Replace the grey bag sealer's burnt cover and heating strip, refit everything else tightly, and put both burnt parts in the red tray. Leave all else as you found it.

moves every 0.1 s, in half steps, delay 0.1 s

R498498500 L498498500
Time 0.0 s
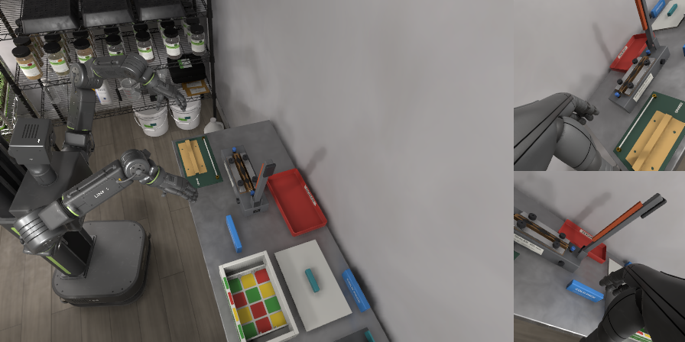C554 R453723379500600500600500505080t513490603i518589604m503590605r489590602l476588586e370703338 L432715472500600500400500495081t513510603i518411604m503410605r489410602l476412586e348705500

hold
Li501500500r500509501l500502501
Lm501500500r500536496l502520506
Li502500500m502500500r502554473l505545497
Lr502544457l506551473
Lr502520462l504533460
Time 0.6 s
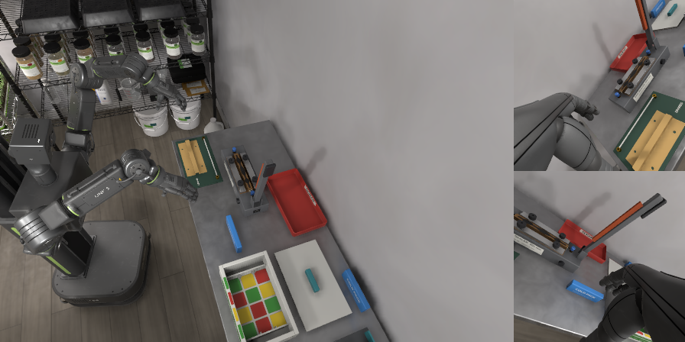C554 R453723380500600500600500505080t513490603i518589604m503590605r489590602l476588586e370703338 L433715472500600500400500495081t513510603i519411604m504410605r489447596l478435591e348705500

hold
Ll500500488
Lr500500498l500499497
R488504481501496496500 Lr500500498l500499498
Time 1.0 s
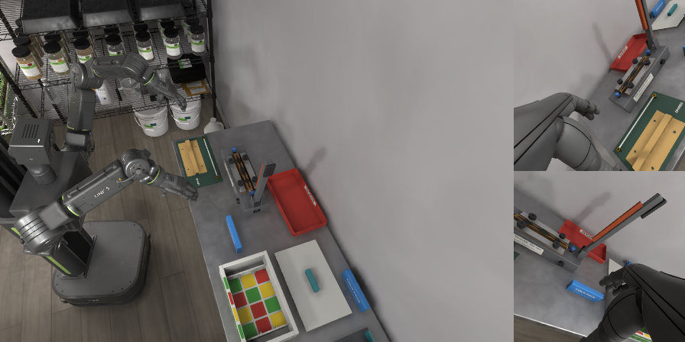C554 R453723380500600500600500505080t513490603i518589604m503590605r489590602l476588586e370703338 L433715472500600500400500495081t513511603i520411604m505410605r491467559l482468552e348705500

R469510456504490491500e478516422 Ll500500498
R449516425506484483500e463540367
R433520404507478477500e460570334 Lr500500499
R425522394508476473500e458600325 L497498495
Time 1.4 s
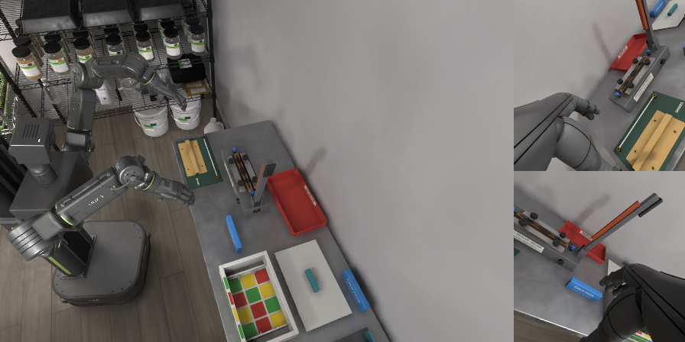C554 R449725374504600501599496509080t513490603i518589604m503590605r489590602l476588586e366705327 L433715472500600499400500495081t513511603i520411604m505410605r492467557l482467550e348705500

R423524391508474473500e458622335 Lr500499499
R422524389508474473500e452634354
R422526387508474473500e449646374
R422526387507474475500e447654394
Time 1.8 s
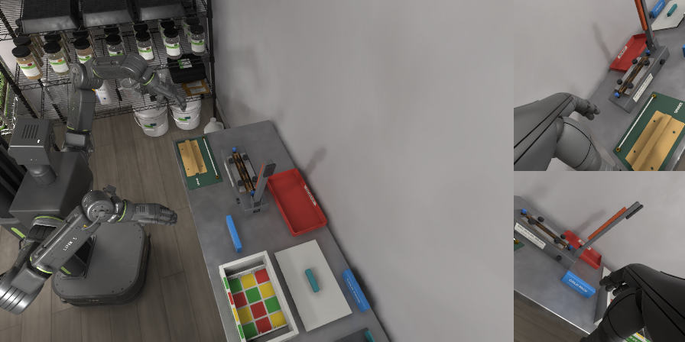C554 R437728356520598508595479523080t513490603i518589604m503590605r489590602l476588586e359723299 L432715471500600500400500495081t513511603i520411604m505410605r492466556l482468550e349705500

R424526387507474475500e449662415
R424528387507474475500
R424528387507474475500
R428524396507476477500
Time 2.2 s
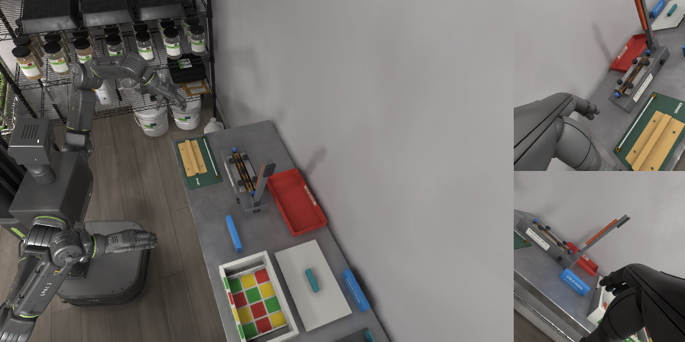C554 R425733338533593517586463535080t513490603i518589604m503590605r489590602l476588586e349749283 L432715471500600500400500495081t513511603i520411604m505410605r492466556l482468550e349705500

R436522410506478481500
R455516435505484487500
R475508464
hold
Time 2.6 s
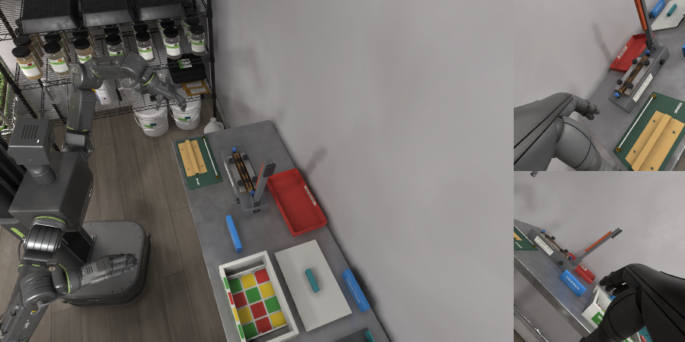C554 R415736322542587525575451544080t513490603i518589604m503590605r489590602l476588586e339768279 L432715471500600500400500495081t513511603i520411604m505410605r492466556l482468550e349705500

hold
R498498502498500500500
hold
hold
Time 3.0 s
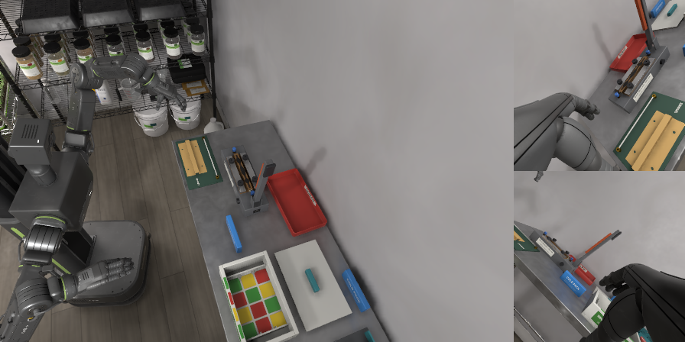C554 R414737320543587526574450545080t513490603i518589604m503590605r489590602l476588586e339770279 L433715471500600500400500495081t513511603i520411604m505410605r492466556l482468550e349705500

R498500502500500500500
hold
R498498502e494494499 L498498502
R498490502e495484497 L498492502
R498480502e496478499 L498482502e500484500
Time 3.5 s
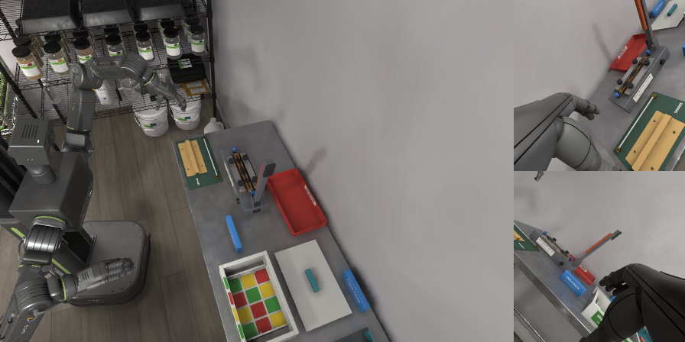C554 R414737320543587526574450545080t513490603i518589604m503590605r489590602l476588586e338770279 L433715471500600500400500495081t513511603i520411604m505410605r492466556l482468550e349705500

R497470503e500470500 L497472503e500476498
R498460502e500462500 L498460502e500462498
R498450502e500452500 L498450502e500452500
R498442502e502444500 L498442502e502446498
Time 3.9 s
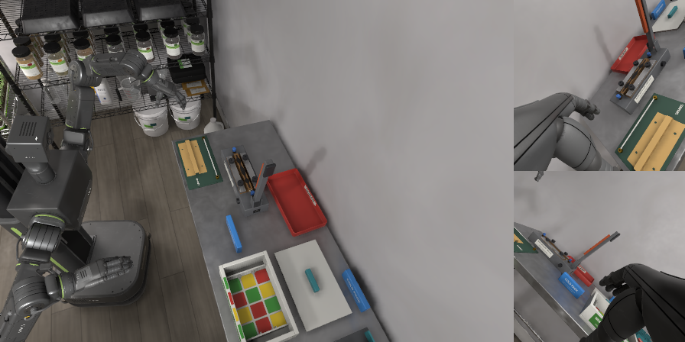C554 R414733320543587526574450545080t513490603i518589604m503590605r489590602l476588586e338765279 L433711471500600500400500495081t513511603i520411604m505410605r492466556l482468550e349701500

R498432502e504438501 L498434502e503444495
R498436502e504440501 L498438502e503446497
R498440502e502442500 L498440502e503446497
R498444502e500446500 L498444502e500446500
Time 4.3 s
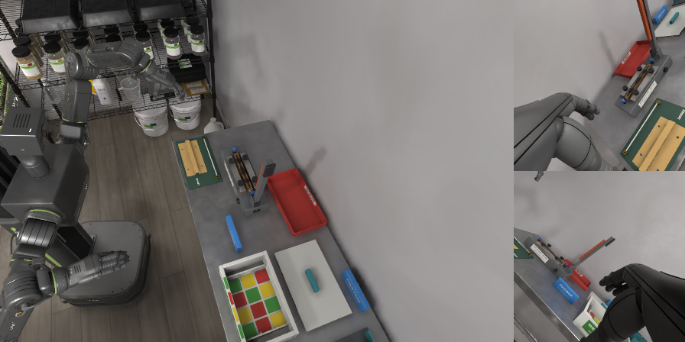C554 R414722320543587526574450545080t513490603i518589604m503590605r489590602l476588586e338755279 L433701471500600500400500495081t513511603i520411604m505410605r492466556l482468550e349692499

R498444502e500446500 L498444502e500446500
R498444502e500446500 L498444502e500446500
R498444502e500446500 L498444502e500446500
R498446502e500446500 L497446503e500446500
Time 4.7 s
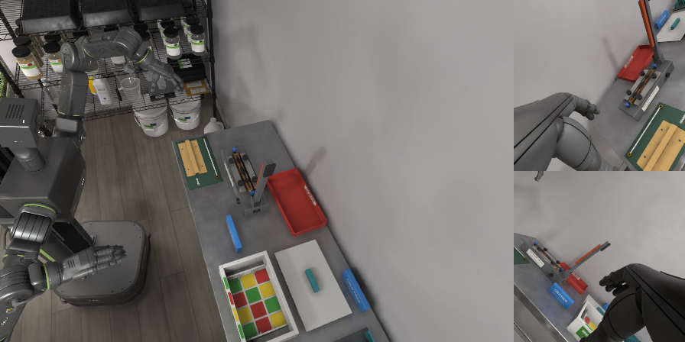C554 R414713320543587526574450545080t513490603i518589604m503590605r489590602l476588586e338746279 L433691471500600500400500495081t513511603i520411604m505410605r492466556l482468550e349682499

R498444502e500446500 L497446503e500446500
R498446502e500446500 L498448502e500448500
R497446503e500448500 L498448502e500448500
R497448503e500448500 L498448502e500448500
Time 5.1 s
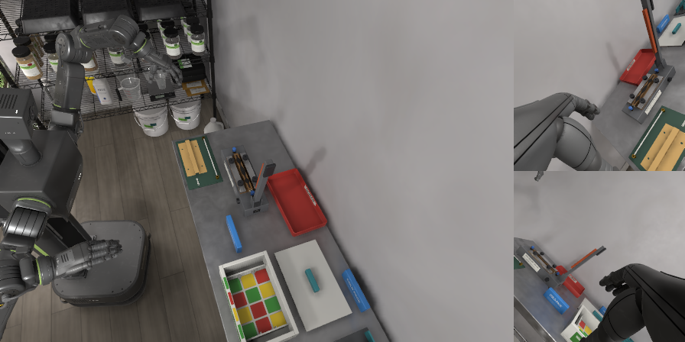C554 R414704320543587526574450545080t513490603i518589604m503590605r489590602l476588586e338737279 L433682471500600500400500495081t513511603i520411604m505410605r492466556l482468550e349673499

R498446502e500446500 L498446502e500448500
R498446502e500448500 L498446502e500448500
R498448502e500448500 L498448502e500448502
R498446502e500448500 L498446502e500446502
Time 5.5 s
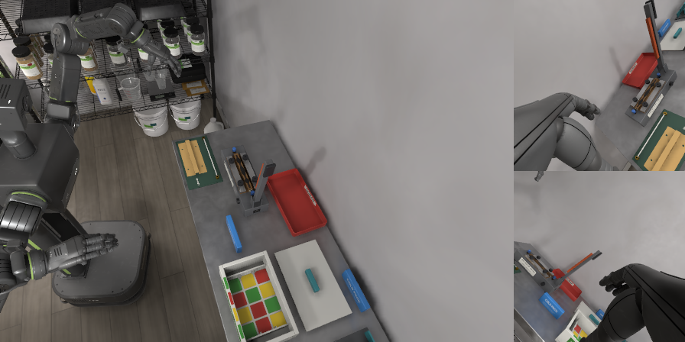C554 R414695320543587526574450545080t513490603i518589604m503590605r489590602l476588586e338728279 L433674471500600500400500495081t513511603i520411604m505410605r492466556l482468550e349665499

R498444502e500444500 L497446503e500444502
R498438502e502440500 L497440503e500444498
R498444502e500444500 L495444503e500446500
R498442502e502444500 L496444501e502446498
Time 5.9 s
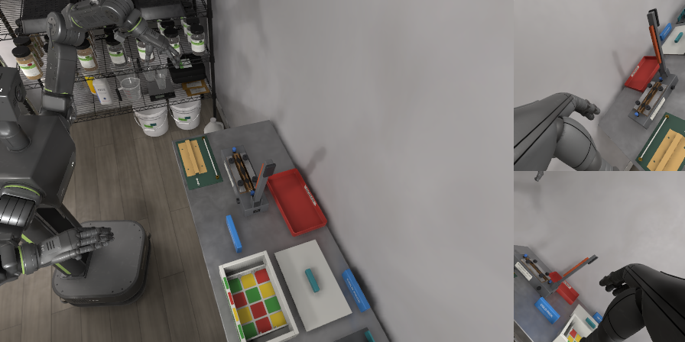C554 R414686320543587526574450545080t513490603i518589604m503590605r489590602l476588586e338719279 L433664471500600500400500495081t513511603i520411604m505410605r492466556l482468550e349655499

R498446502e500448500 L498448502e502448500
R497446503e500446500 L498446502e502448500
R497446503e500448500 L498446502e502448500
R497446503e500448500 L498446502e500446500
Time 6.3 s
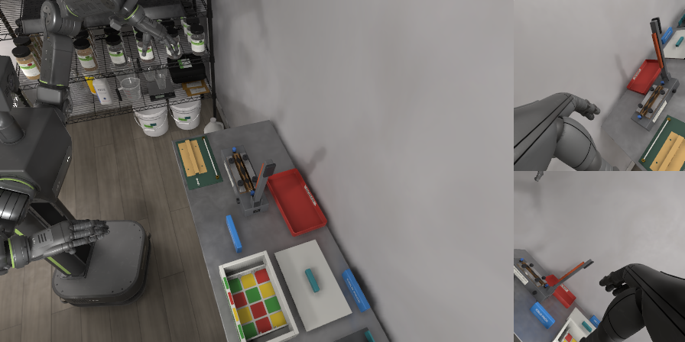C554 R414677320543587526574450545080t513490603i518589604m503590605r489590602l476588586e338710279 L433655471500600500400500495081t513511603i520411604m505410605r492466556l482468550e349646499

R498444502e500446500 L498444502e500446500
R498446502e498446500 L498446502e500446500
R498450502e498450500 L497452503e499448504
R498458502e494456499 L497460503e496450507
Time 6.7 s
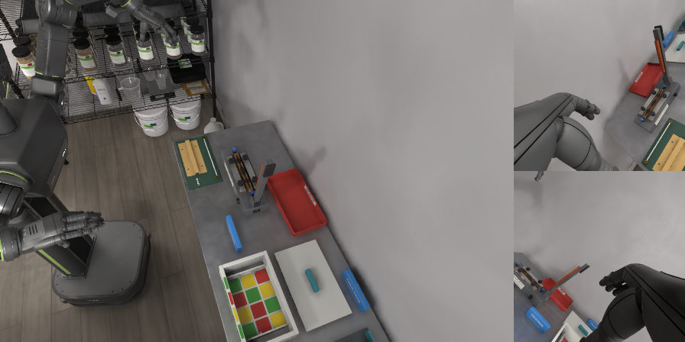C554 R414668320543587526574450545080t513490603i518589604m503590605r489590602l476588586e338701279 L433646471500600500400500495081t513511603i520411604m505410605r492466556l482468550e349637499

R498468502e496468499 L495470503e497462505
Re496480499 L496480501e500476502
hold
L498496502
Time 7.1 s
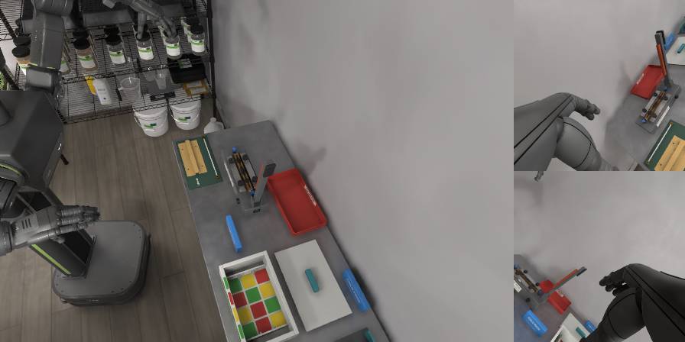C554 R414662320543587526574450545080t513490603i518589604m503590605r489590602l476588586e338695279 L432641471500600500400500495081t513511603i520411604m505410605r492466556l482468550e348630500

R498496502
hold
hold
hold
L495492505499498496500
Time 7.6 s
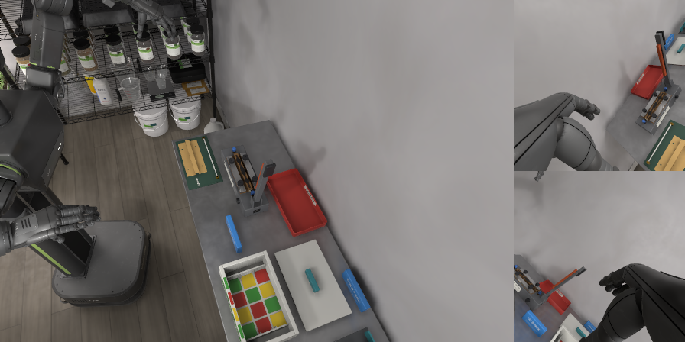C554 R414662320543587526574450545080t513490603i518589604m503590605r489590602l476588586e338695279 L433640471500600500400500495081t513511603i520411604m505410605r492466556l482468550e349630500

L490484510496496489500
L482472517492494482500
L473462523486492472500
L464452535481490465500
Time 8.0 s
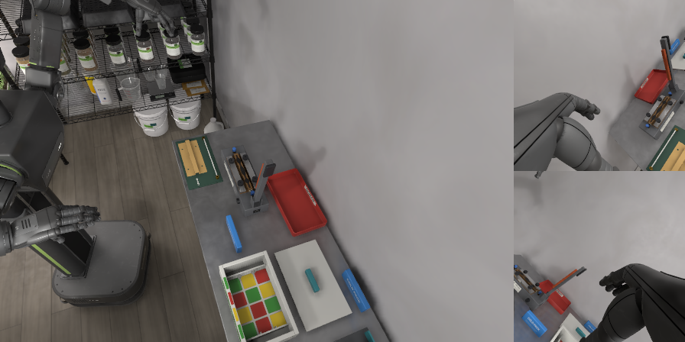C554 R414662320543587526574450545080t513490603i518589604m503590605r489590602l476588586e338695279 L431638472506600497400506493081t513511603i520411604m505410605r492466556l482468550e346630502

L454450551480484461500e424522547
L445456572477478462500e415530551
L437468595477470466500e409540554
L431488618473462472500e407554560
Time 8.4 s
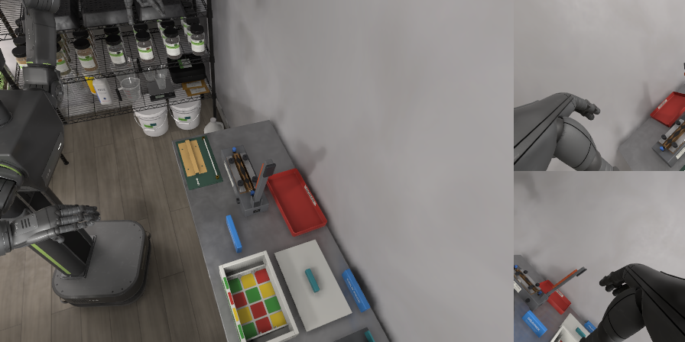C554 R414662320543587526574450545080t513490603i518589604m503590605r489590602l476588586e338695279 L425630481528595487405526481081t513511603i520411604m505410605r492466556l482468550e334634509

L430512636470458477500e409570562
L431534641465456482500e415584563
L435556631463460484500e425600564
L445572611460464485500e442610561
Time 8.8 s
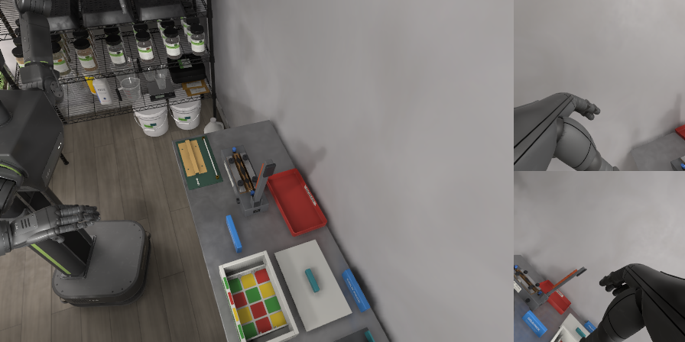C554 R414662320543587526574450545080t513490603i518589604m503590605r489590602l476588586e338695279 L414632502545587479417532454081t513511603i520411604m505410605r492466556l482468550e319645520

L463586584458472487500e461620559
L484596554457478489500e484624554
L507608524460486493500e510624549
L534624495467492501500e538618543
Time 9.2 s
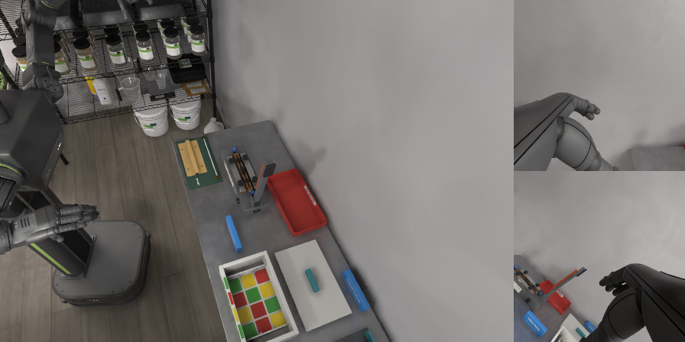C554 R414662321543587526574450545080t513490603i518589604m503590605r489590602l476588586e338694279 L409646516557575467429525435081t513511603i520411604m505410605r492466556l482468550e311665530

L557640471479502510500e562600534
L575656449496510520500e578584527
L580666433511520527500e586564519
R498500500 L575672418520528531500
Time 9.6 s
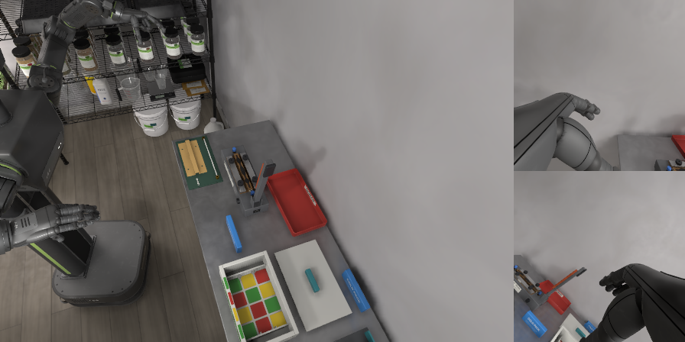C554 R414662321543587526574450545080t513490603i518589604m503590605r489590602l476588586e338694279 L418669511552574458427514433081t513511603i520411604m505410605r492466556l482468550e319683537

L565670408528534533500e590542501
L550662400532538531500
L536652399535540528500
L522638400536540524500
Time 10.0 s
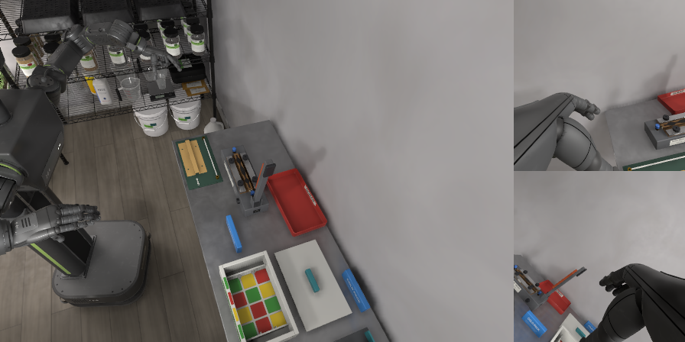C554 R414662321543587526574450545080t513490603i518589604m503590605r489590602l476588586e338694279 L429698496529588463413508451081t513511603i520411604m505410605r492466556l482468550e334691538

L510624406537540520500
L498610416535538518500e567522484
L491598427533536515500
L484586439532534513500e541478490
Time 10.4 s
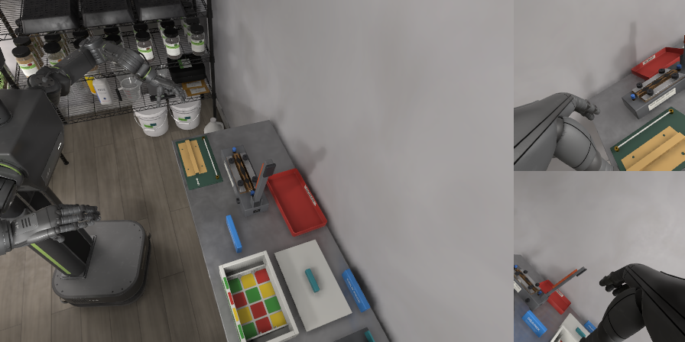C554 R414662321543587526574450545080t513490603i518589604m503590605r489590602l476588586e337694279 L431720480511597478404505474081t513511603i520411604m505410605r492466556l482468550e349699535

L482574451528530510500
L481560463525526507500e528460494
Re500500498 L482550471521522507500e522438493
L485536483515516505500e518440492
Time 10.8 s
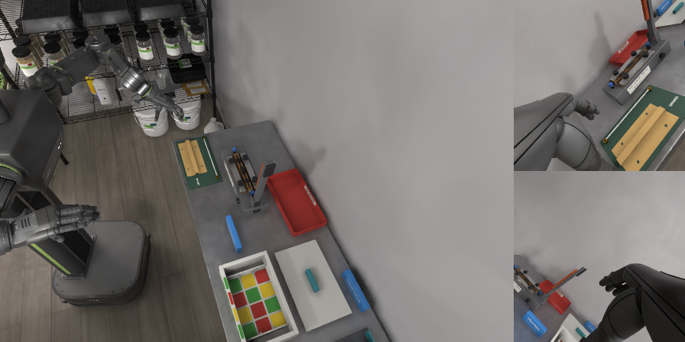C554 R414662320543587526574450545080t513490603i518589604m503590605r489590602l476588586e337694279 L428732472503600493400502491081t513511603i520411604m505410605r492466556l482468550e355697533

L488526489511512504500
L491516496
hold
hold
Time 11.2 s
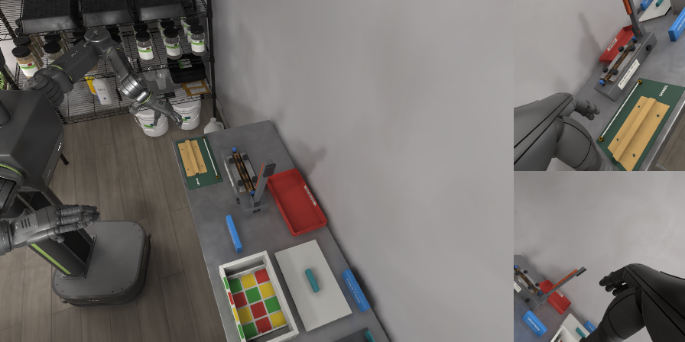C554 R414662320543587526574450545080t513490603i518589604m503590605r489590602l476588586e338695279 L426737471501600500400501498081t513511603i520411604m505410605r492466556l482468550e358689532

hold
hold
hold
hold
L496498501
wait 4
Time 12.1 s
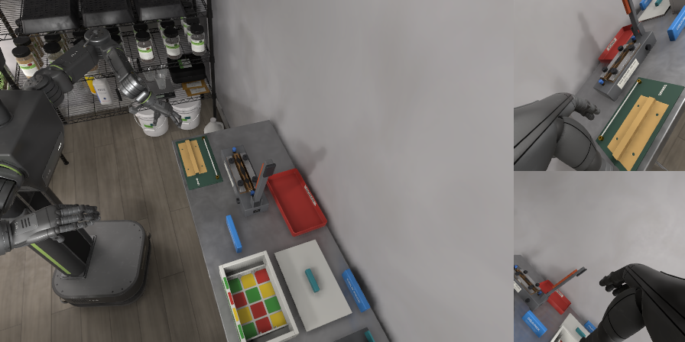C554 R414662320543587526574450545080t513490603i518589604m503590605r489590602l476588586e338695279 L426737471500600500400500498081t513511603i520411604m505410605r492466556l482468550e357689533

B503497502
B509492505
B517484510
L503500497502500502500 B525477515
B532470520
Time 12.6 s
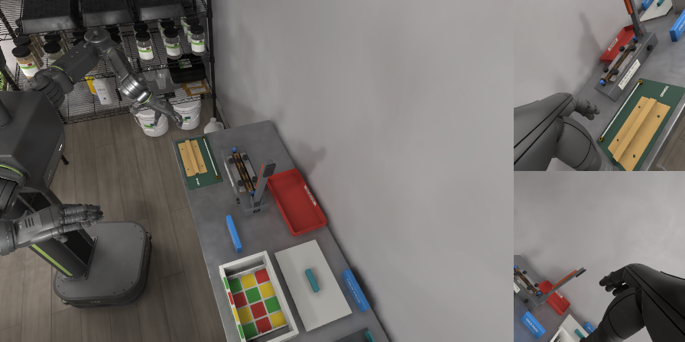C554 R417661320543587526573450546080t513490603i518589604m503590605r489590602l476588586e343695277 L427736470501600499400501497081t513511603i520411604m505410605r492466556l482468550e359689530

B539465524
B544461527
B549457529
B552454531
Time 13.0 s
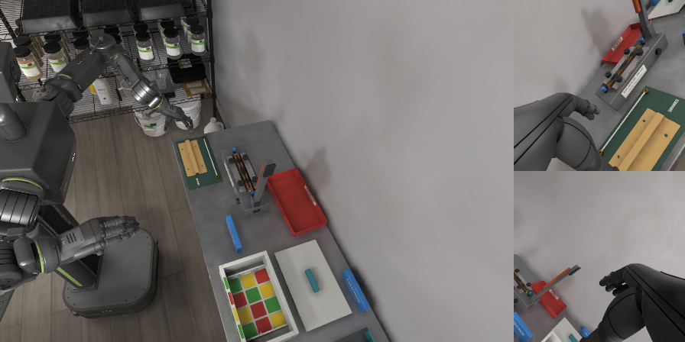C554 R439662313541587529570450550080t513490603i518589604m503590605r489590602l476588586e367695266 L440737464500600500400500490081t513511603i520411604m505410605r492466556l482468550e367689520

L500500500 B554452532
B554452532
B553453532
B551455531
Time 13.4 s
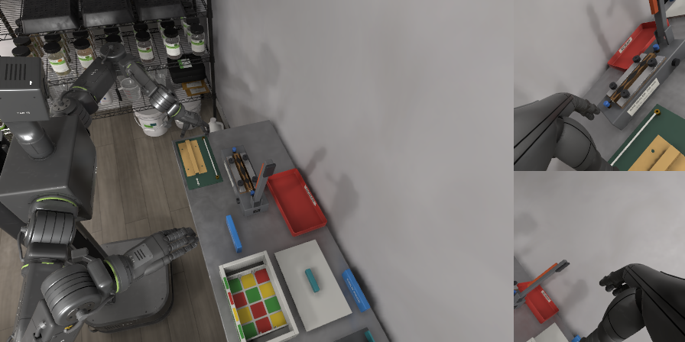C554 R471662307538587533566450556080t513490603i518589604m503590605r489590602l476588586e403695254 L458737457500600500402500482081t513511603i520411604m505410605r492466556l482468550e380689507

B548457529
B544460526
B538465523
B532471520
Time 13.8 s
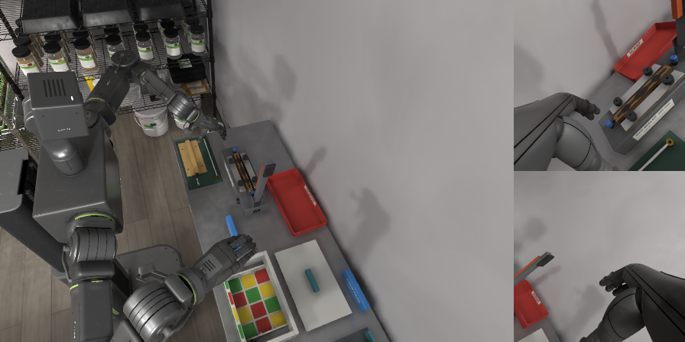C554 R500662304535587536561450562080t513490603i518589604m503590605r489590602l476588586e436695245 L474737453499600500404500473081t513511603i520411604m505410605r492466556l482468550e392689496

B525478515
B517485511
B509492505
hold
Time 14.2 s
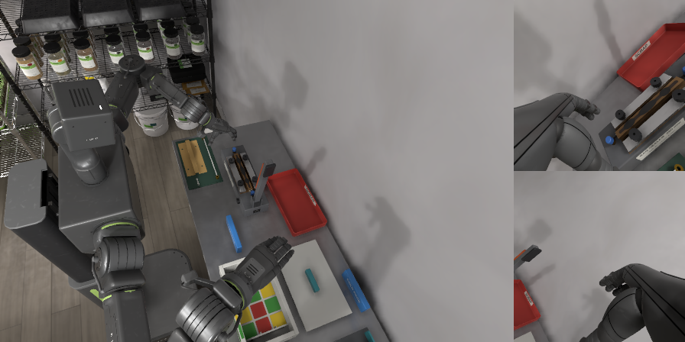C554 R516662304533587537558450564080t513490603i518589604m503590605r489590602l476588586e455695242 L483737451499600500405499469081t513511603i520411604m505410605r492466556l482468550e399689490

hold
hold
hold
hold
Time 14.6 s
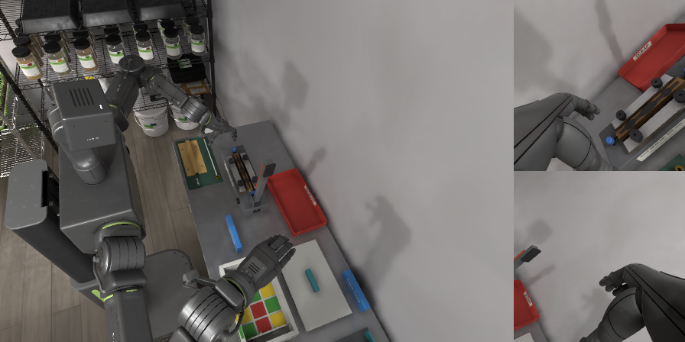C554 R516662304534587537558450565080t513490603i518589604m503590605r489590602l476588586e456695242 L483736451500600500405500469081t513511603i520411604m505410605r492466556l482468550e400689490

E501503
E505521
E513551
E522587
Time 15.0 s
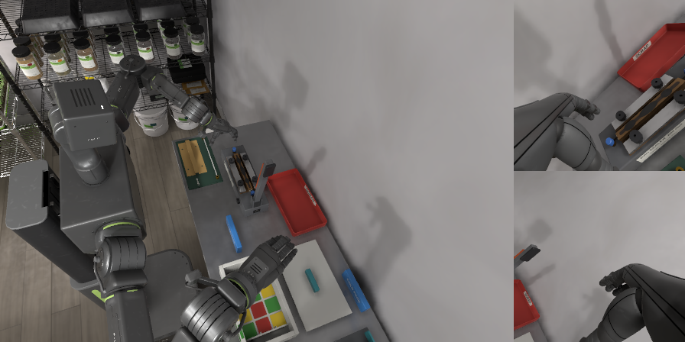C554 R517662304533587537558450565080t513490603i518589604m503590605r489590602l476588586e456695242 L484737451499600500405499469081t513511603i520411604m505410605r492466556l482468550e400689490

E529615
E532627
E530621
E524596
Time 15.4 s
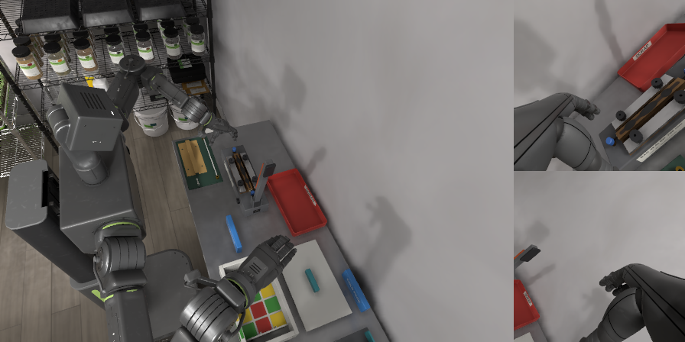C554 R516662304533587537558450565080t513490603i518589604m503590605r489590602l476588586e456695242 L484737451500600500405500469081t513511603i520411604m505410605r492466556l482468550e400689490

E515560
hold
hold
hold
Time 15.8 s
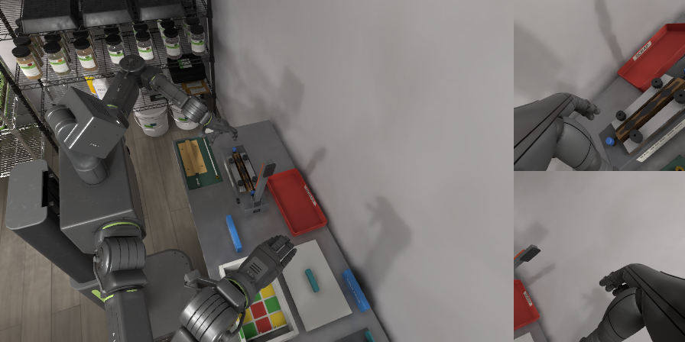C554 R516662304533587537558450565080t513490603i518589604m503590605r489590602l476588586e456695242 L484737451500600500405500469081t513511603i520411604m505410605r492466556l482468550e400689490

hold
hold
hold
L509510484500540500500t500497501i500506501m500503500
L517522467500580500500t500491501i500512501m500509500
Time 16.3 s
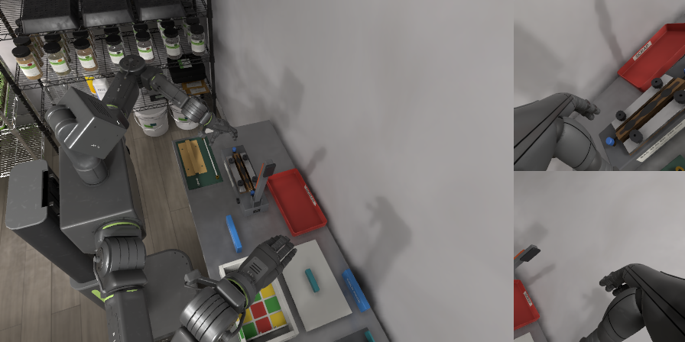C554 R516662304533587537558450565080t513490603i518589604m503590605r489590602l476588586e456695242 L484737451500600500405500469081t513511603i520411604m505411605r492466556l482468550e400689490

L528530455500612500500t500488501i500514501m500512500
L530532452498622499500t500488500i500512500m500512500
L533532452498626499500t500489500i500511500m500512500
Re500502500 L533532452497626497500t500488500i500511500m500512500e567510489
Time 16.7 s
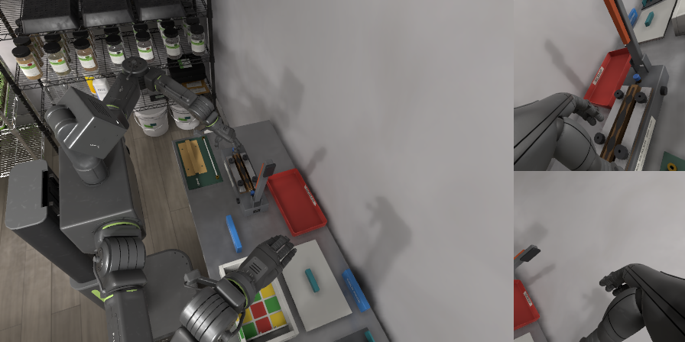C554 R516662304533587537558450565080t513490603i518589604m503590605r489590602l476588586e456695242 L488742444498600501404498530059t513497605i520428606m505424605r492466556l482468550e402691490

L533532449497626497500t500487500i500507500m500512500e586516482
L533534449497626497500t500495500i500505500m500505500e601526473
L533534449497626497500t500497500i500503500m500505500e613534462
L531534448498626499500t500497500m500503500e622536449
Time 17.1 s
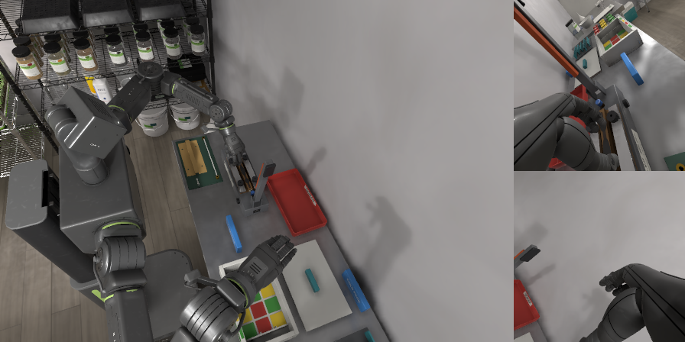C554 R516662304533587537558450565080t513490603i518589604m503590605r489590602l476588586e456695242 L494748436499600501449499586037t513486605i520437606m505436605r492466556l482468550e415693487

L531532448498626499500t500491499i500505499m500505499r500500499l501499499e631532432
L528532448498624499500t500499500i500501500m500501500r500500499l501500500e635506418
L527530452498618499500t499500500r501500500e627478409
Re503500500 L523526457498604499500t500502500r500500501e617450402
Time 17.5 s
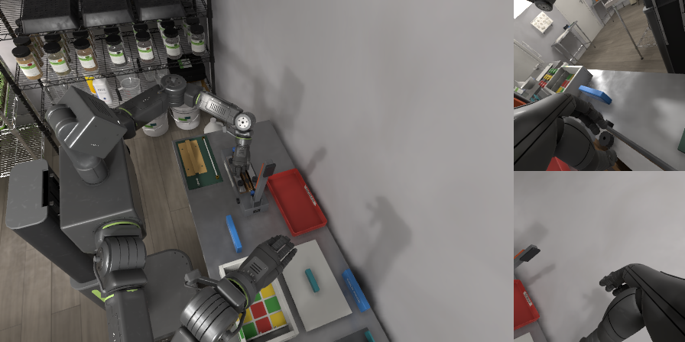C554 R517662304533587537558450565080t513490603i518589604m503590605r489590602l476588586e456695242 L499754427499600500519500598029t513481604i520440605m505439605r492466555l482467550e436698477

L518516473500570497500e580450424
L508506488501536498500
L500500500
hold
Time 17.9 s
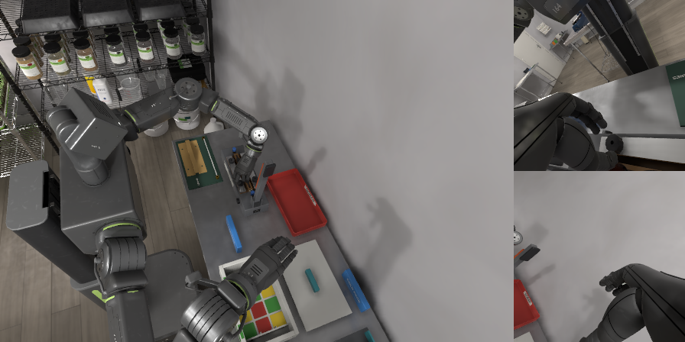C554 R517662303533587537558450564080t513490603i518589604m503590605r489590602l476588586e456695242 L502756422500600500555500583031t513482604i520439606m505439605r492466556l483468550e451691464

hold
hold
L498516496
L498532493
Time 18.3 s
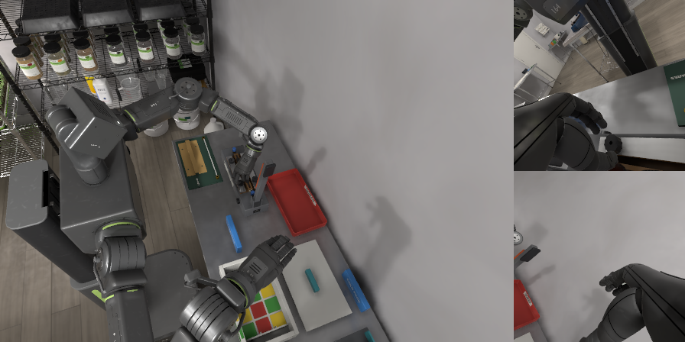C554 R517662304533587537558450565080t513490603i518589604m503590605r489590602l476588586e456695242 L502756422500600500555500583031t513482604i520439606m505439605r492466556l483468550e452691464

L498542493
L497538497t500498500i500504500m500503500
L498524499t500492500i500506500m500508500
L497512500498498499500t500490500i500506500
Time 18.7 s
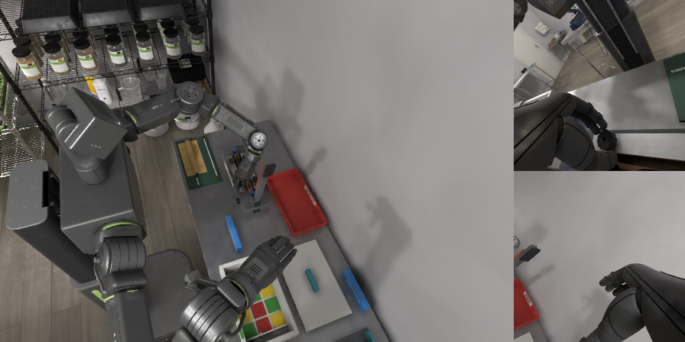C554 R517662304533587537558450565080t513490603i518589604m503590605r489590602l476588586e456695242 L502763421500600500555500583028t513482604i520441606m505440605r492466556l483468550e452694463

Lt500496500i500506500
Lt500501500i500502499m500501499
Lt501491497i499507498m500506498r500500498l500499499
Lt502479492i498511496m499510495l500500498
Lt503472488i498515495m499514494r500500497
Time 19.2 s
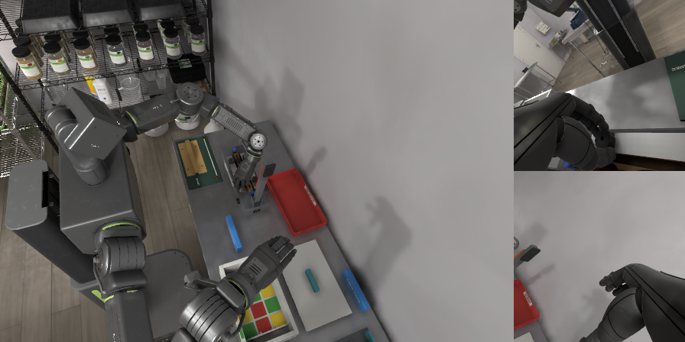C554 R516662304533587537558450565080t513490603i518589604m503590605r489590602l476588586e456695242 L502764421500600500554500584019t513477604i520445605m505445605r492466556l482467550e452695463

R496498502 Ll501500498
Lt504474489i498516494r500500498l501500498
Lr500500498
L496498502r500500498l500500498
hold
Lr500500498l500500498
